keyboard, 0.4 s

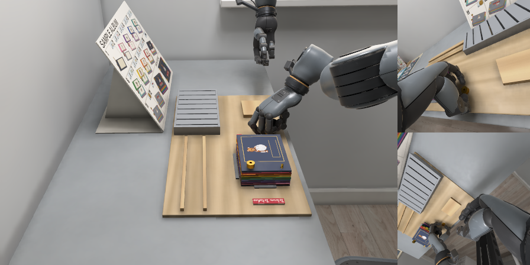R 188 432 1131, -1 26 -97, 1 97 26, 15, tips 17 31 124, 25 63 125, 6 62 125, -13 40 66. L 183 570 910, 0 100 1, 90 0 43, 12, tips 17 -26 108, 26 -66 109, 6 -44 75, -13 -40 67. Base. Camera 582, -1 53 85, 100 1 0

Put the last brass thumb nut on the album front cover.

L> f3 x1
